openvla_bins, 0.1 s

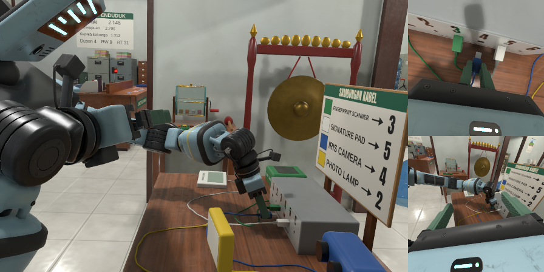R -117 -17 513, 33 -12 94, 91 -22 -35, 110. L 166 209 868, 37 91 21, 1 22 -98, 18. Camera 428, 4 -98 -21

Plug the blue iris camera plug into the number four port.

128 128 128 128 128 128 255 133 127 128 128 126 128 0
